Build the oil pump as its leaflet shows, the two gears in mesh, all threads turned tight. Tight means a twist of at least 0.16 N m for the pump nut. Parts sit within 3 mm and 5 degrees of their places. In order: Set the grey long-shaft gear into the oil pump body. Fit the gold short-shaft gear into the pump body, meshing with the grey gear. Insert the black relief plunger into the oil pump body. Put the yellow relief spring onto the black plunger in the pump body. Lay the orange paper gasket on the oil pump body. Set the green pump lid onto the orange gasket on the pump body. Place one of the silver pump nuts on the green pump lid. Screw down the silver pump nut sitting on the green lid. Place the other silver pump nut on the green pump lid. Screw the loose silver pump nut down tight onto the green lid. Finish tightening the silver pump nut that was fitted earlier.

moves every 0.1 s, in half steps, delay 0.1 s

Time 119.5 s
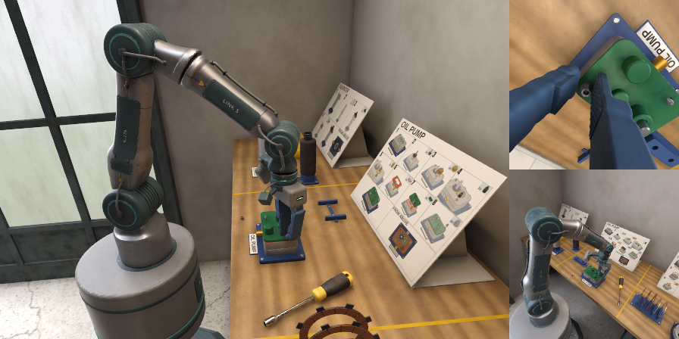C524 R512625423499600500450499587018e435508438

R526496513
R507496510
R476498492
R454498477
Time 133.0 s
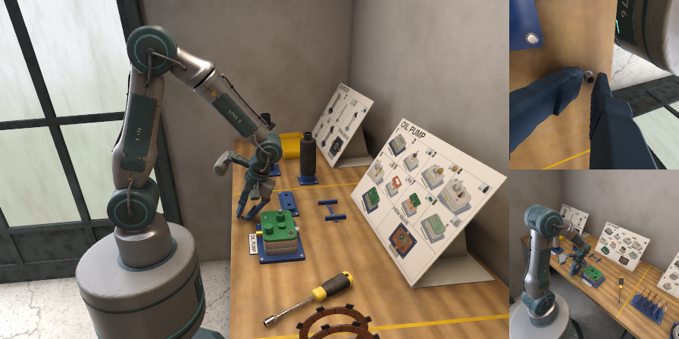C524 R477638467461591511412459524015e439509449

R497504500
R497504500
R497504500
R496502501
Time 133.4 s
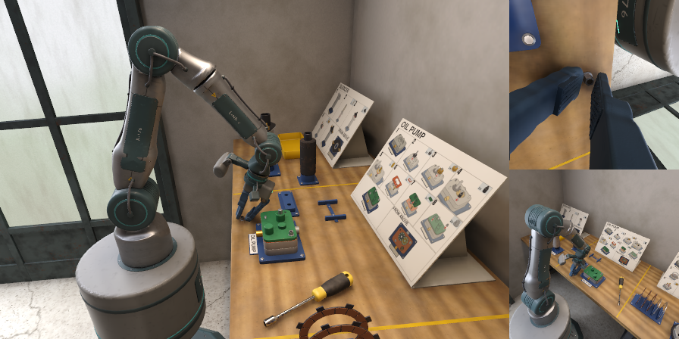C524 R477639467461591511412459524015e440509449

R496504501
R496504501
R497506500500500500495
R496498501
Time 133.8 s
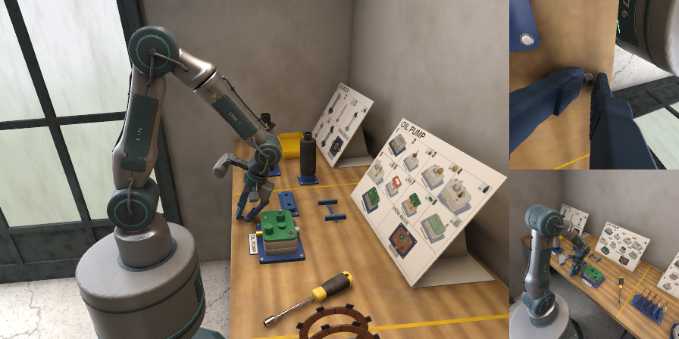C524 R477640467461592511412460524014e440509450

hold
R497496500
hold
R499498499
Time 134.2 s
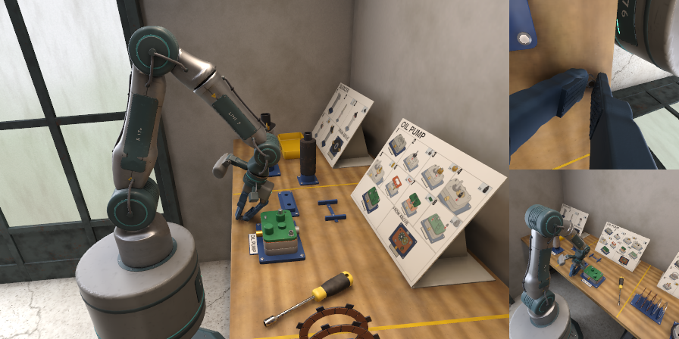C524 R476640467461591511412459524009e440509450

hold
R497498500
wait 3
R497498500500500500497
hold
hold
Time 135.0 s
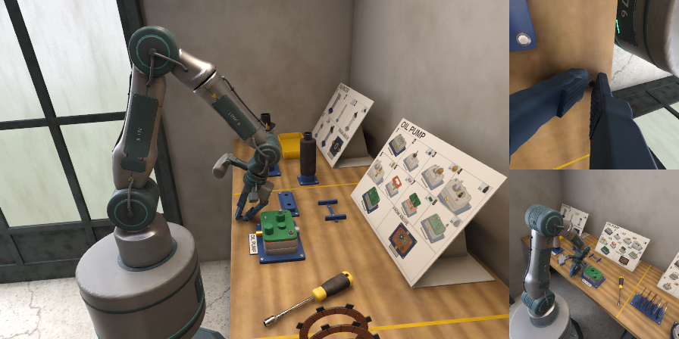C524 R476640467461591511412459524009e440509450

hold
hold
hold
R499480496500490500500
R500462492500476500500
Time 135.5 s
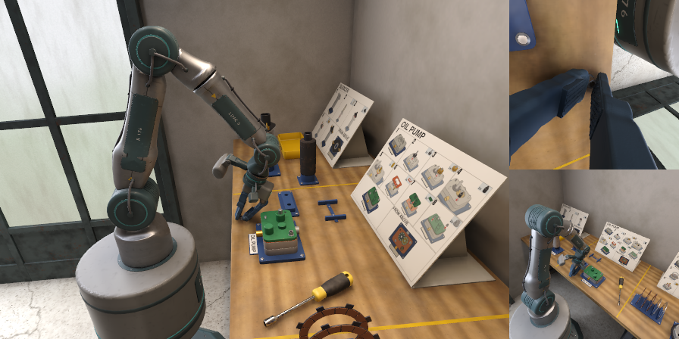C524 R476640467461591511412459524008e440509450

R508450482500452500500
R512448472500434500500
R517452465500422500500
R517456462499418501500
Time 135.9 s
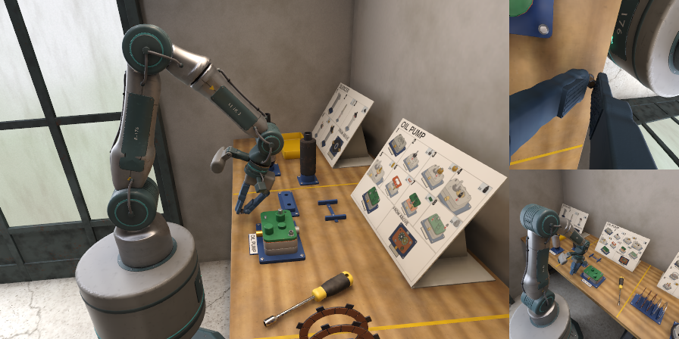C524 R478630463459591497409459491008e434507450

R521462461497416500500
R524468461497416500500
R527472458497416500500
R528476457496418501500
